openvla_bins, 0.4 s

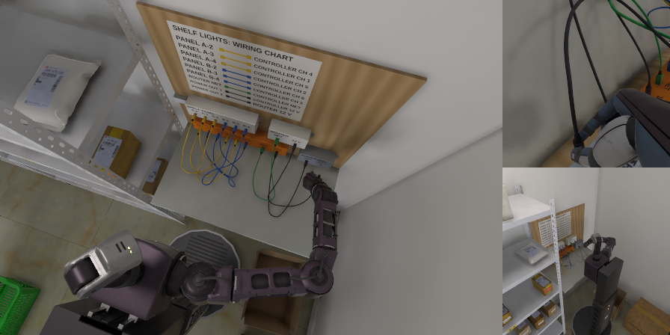R 267 50 1074, 57 -27 78, -82 -19 54, 2, tips 11 28 104, 13 48 106, 6 37 57, -8 35 50, -18 34 46. Base. Camera 1977, 1 -33 -94

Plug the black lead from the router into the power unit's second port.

133 109 135 125 125 116 0 128 128 128 128 128 128 128 128 128 128 128 128 128 128 128 128 128 128
